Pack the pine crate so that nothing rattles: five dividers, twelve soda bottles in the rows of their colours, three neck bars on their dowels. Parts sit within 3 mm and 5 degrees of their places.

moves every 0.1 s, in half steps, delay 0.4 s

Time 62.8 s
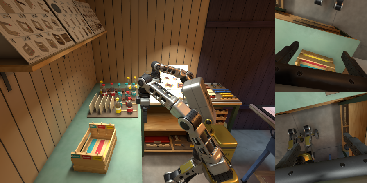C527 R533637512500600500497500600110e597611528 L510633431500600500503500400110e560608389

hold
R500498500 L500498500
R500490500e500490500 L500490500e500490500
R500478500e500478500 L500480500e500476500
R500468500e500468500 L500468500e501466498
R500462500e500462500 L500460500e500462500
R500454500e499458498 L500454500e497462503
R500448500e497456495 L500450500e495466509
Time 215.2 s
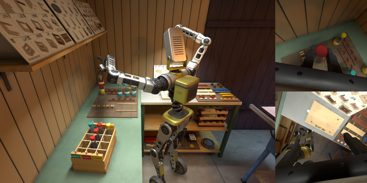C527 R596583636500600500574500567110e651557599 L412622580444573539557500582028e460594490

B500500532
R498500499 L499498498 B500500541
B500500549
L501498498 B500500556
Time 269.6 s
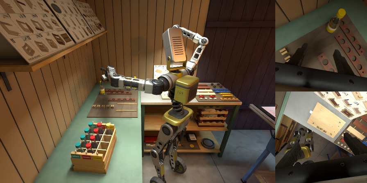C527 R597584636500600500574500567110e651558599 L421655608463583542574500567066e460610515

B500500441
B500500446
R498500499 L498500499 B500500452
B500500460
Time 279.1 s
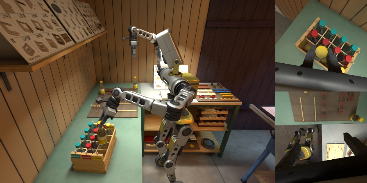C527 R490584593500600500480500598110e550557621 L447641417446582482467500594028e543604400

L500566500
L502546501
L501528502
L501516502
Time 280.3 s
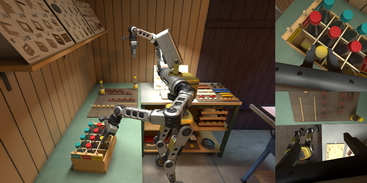C527 R490584593500600500480500598110e550558621 L447667417446582481467500594038e542613399

L499456502
L490442514500502500500
L479442529500506500529
L463464550500510500500
L452488567500512500500
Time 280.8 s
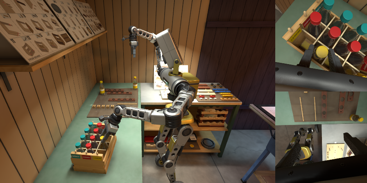C527 R490584593500600500480500598110e550558621 L447664417447582482467500594037e543611399

L445502576500514500500
L445504576500514500500
L449504571500514500500e448498550
L454504566500512500500e455496549
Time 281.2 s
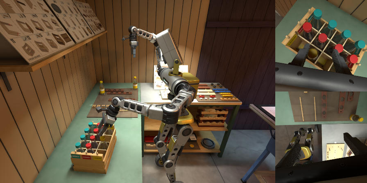C527 R490584593500600500480500598110e550558621 L440654427445582485474500596066e535608405

L465504550500510500500
L476502535499508502500
L487500517
hold
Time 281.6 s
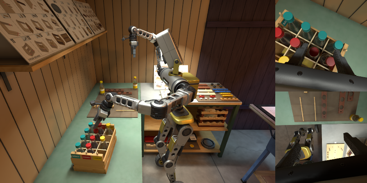C527 R490584593500600500480500598110e550557621 L428655443445583491484500599066e523608416

hold
hold
B500500498
B500500493
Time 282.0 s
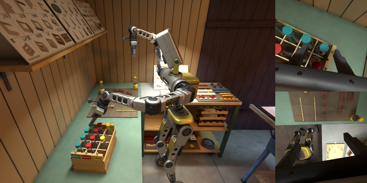C527 R490584593500600500480500598110e550557621 L425655448444582493487500599066e520609420

B500500487
B500500480
L499500502 B500500472
B500500465
R501500502 B500500459
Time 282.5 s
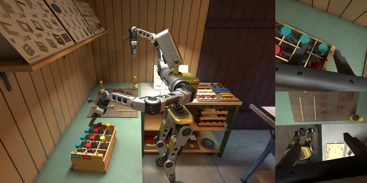C527 R491584594500600500481500598110e552557621 L424655450444582494489500599066e518609421

L499500502 B500500453
B500500448
B500500443
B500500437
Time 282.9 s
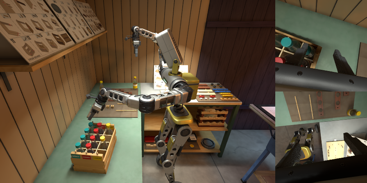C527 R498584602500600500491500600110e562558624 L418655465443582499498500600066e508609428

R502500501 B500500433
L501498502 B500500429
B500500426
B500500423
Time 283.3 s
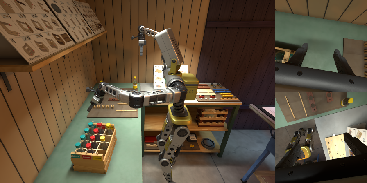C527 R513584615500600500508500600110e581558626 L411655494444582508515500599066e493609443

L500500500 B500500421
B500500419
B500500418
B500500418
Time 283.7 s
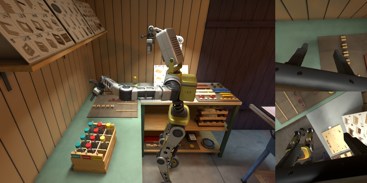C527 R536584628500600500530500596110e605558623 L409655533447582521536500593066e477609465

B500500419
B500500419
B500500421
B500500423
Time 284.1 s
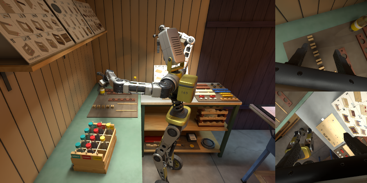C527 R568584636500600500555500583110e630558614 L420655581455582535561500579066e466609493

B500500426
B500500429
B500500433
B500500437
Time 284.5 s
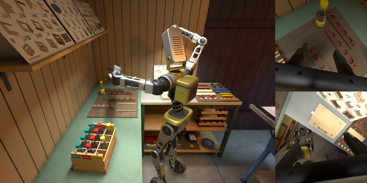C527 R593584636500600500572500569110e651558599 L436655614464582543577500564066e463609522

B500500442
B500500447
L498500499 B500500453
B500500459
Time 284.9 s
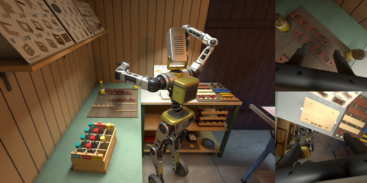C527 R618584631500600500585500552110e666558582 L460655643474582550589500546066e466609547

R498500501 B500500466
L499500498 B500500472
B500500479
L498500499 B500500486
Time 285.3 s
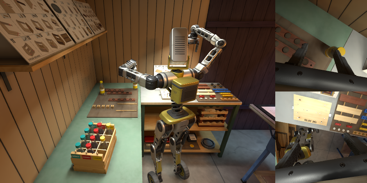C527 R635584624500600500592500538110e675558569 L481655661482582554595500531066e471609563

L498500499 B500500493
L498500499
hold
hold
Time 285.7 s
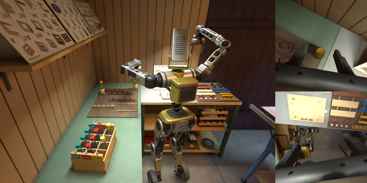C527 R643584619500600500595500531110e677558563 L492655668486582555597500524066e474609571

hold
L497518497500500500482
L491536493500502500500
L493546496
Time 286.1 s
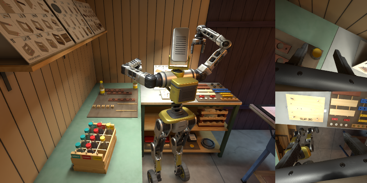C527 R643584619500600500595500530110e678558562 L493655669487582555597500523066e474609571

L495548496
L498540499
L500528500
hold
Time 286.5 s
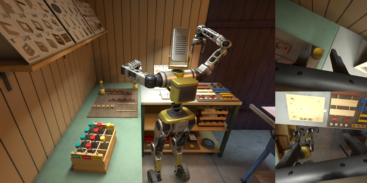C527 R643584619500600500595500530110e678558562 L492660668487582555598500522048e473612570

L500504500
hold
hold
L500500500500500500460
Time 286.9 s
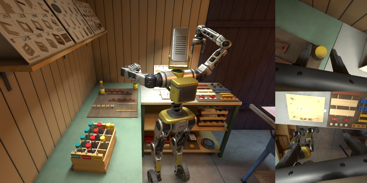C527 R643584619500600500595500530110e678558562 L491668668488582555598500522048e473615570

L500500500500500500460
L500500500500500500460
L500500500500500500490
L500488500500500500490
L500466500500500500490
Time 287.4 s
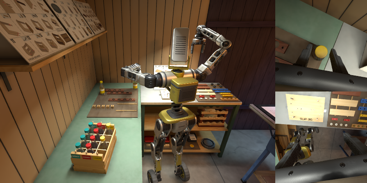C527 R643584619500600500595500530110e678558562 L491668668488582555598500522028e473615570

L500436500
L499416496
L496406493
L495402488500498500500
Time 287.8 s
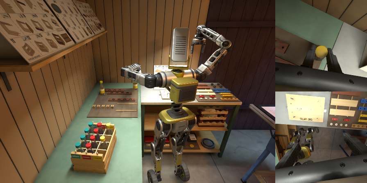C527 R643584619500600500595500530110e678558562 L491665668487583555598500522028e473614570

L491404481500496500500
L485406471502496501500
L477416456502492501500
L470426444502490501500e471464454
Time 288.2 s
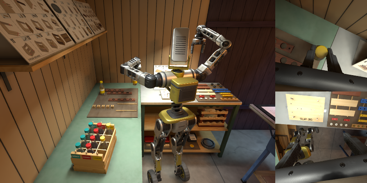C527 R643584619500600500595500530110e678558562 L490646666487583554597500523028e472605569

L463444433500490500500e465474446
L461464426500488500500e463486442
L465480434500488500500e467494447
L473492449500492500500e476500460
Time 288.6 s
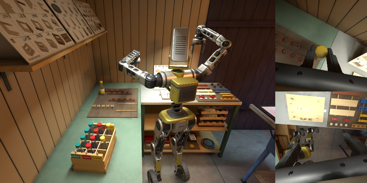C527 R643584619500600500595500530110e678558562 L486627657484582554596500528028e468597561

L483498470500496500500e485502473
L493500488
L499500498500498500500
hold
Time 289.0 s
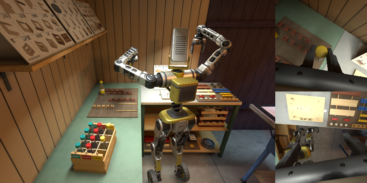C527 R643584619500600500595500530110e678558562 L478622643480582553594500535028e461595550

hold
B500500502
B500500507
B500500514
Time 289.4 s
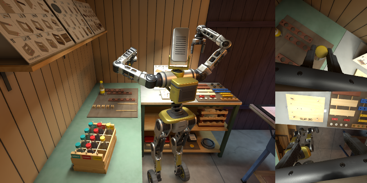C527 R643584619500600500595500530110e678558562 L477622641479582553593500537028e460595549

B500500521
B500500528
B500500534
R498500499 L499498498 B500500541
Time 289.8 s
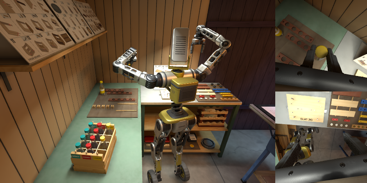C527 R641584620500600500595500532110e677558564 L475622639478582552592500539028e459595546

B500500547
B500500553
R500500500 L501496498 B500500559
B500500564
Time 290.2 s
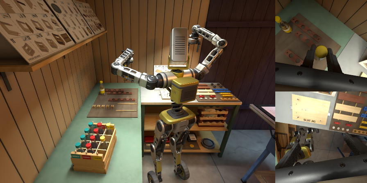C527 R631584626500600500591500542110e671558574 L463622627473582550588500548028e457595533

B500500567
B500500571
R500500500 L501498498 B500500575
B500500577
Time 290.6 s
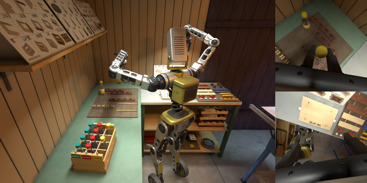C527 R611584633500600500582500557110e660557590 L446622604464582544578500563028e457595510

B500500579
B500500581
B500500582
B500500581
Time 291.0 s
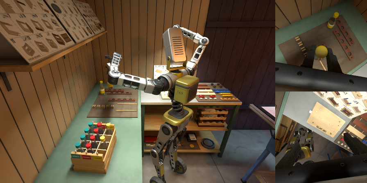C527 R584584637500600500567500575110e642557606 L430622571455582535561500579028e463595482

B500500581
B500500580
B500500578
B500500576
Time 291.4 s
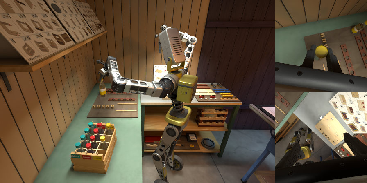C527 R555584634500600500546500589110e619557618 L422622531448582522540500592028e476595454

B500500573
B500500569
B500500565
B500500561
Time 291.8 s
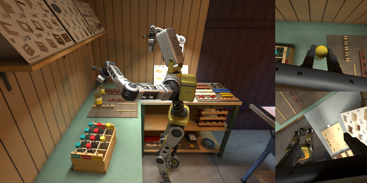C527 R528584624500600500523500597110e594557625 L425622492444582509516500599028e496595430

B500500556
L499498502 B500500550
B500500543
B500500537
